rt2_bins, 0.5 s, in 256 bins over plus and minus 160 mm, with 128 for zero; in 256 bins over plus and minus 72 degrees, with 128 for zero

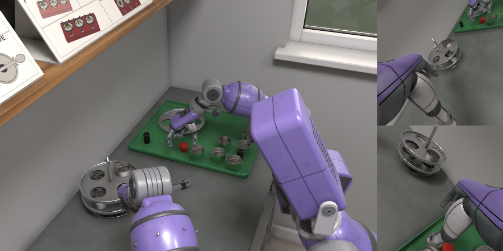R 426 -505 98, 1 0 -100, 99 16 1, 43, tips 15 7 125, 15 86 125, 6 43 74, -10 40 66. L 515 -43 226, 0 0 -100, -50 86 0, 66, tips 15 8 124, 15 -102 125, 6 -44 74, -10 -40 66. Base. Camera 400 629 952, 0 -82 -57, -100 0 0

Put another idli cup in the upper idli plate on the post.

0 90 101 116 128 128 137 142 128 128 128 128 128 128 128 128 128 128 128 128 128 128 128 128 128 128 79 128 128 128 128 128 128 128 128 128 128 128 128 128 128 128
